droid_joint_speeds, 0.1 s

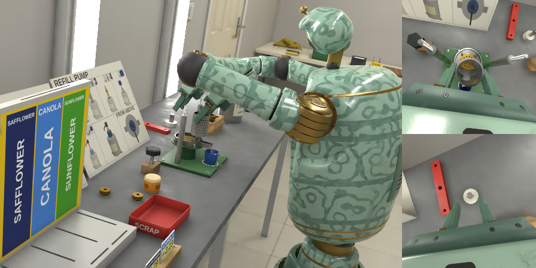R joints 105 35 -97 73 -126 73 23, 721 -241 89, 46 1 -89, 1 -100 0, 41. L joints 117 16 -97 117 -145 108 70, 498 21 159, 52 3 -86, 5 -100 0, 56. Torso joints 210. Base. Camera -173 1468 639, 40 -86 -32, -88 -46 15

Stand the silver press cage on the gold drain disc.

[0.00, 0.00, 0.00, 0.00, 0.00, 0.00, 0.00, 0.63, -0.02, 0.02, -0.01, -0.12, 0.01, -0.08, -0.09, 0.58, 0.000, 0.000, 0.000, 0.00]
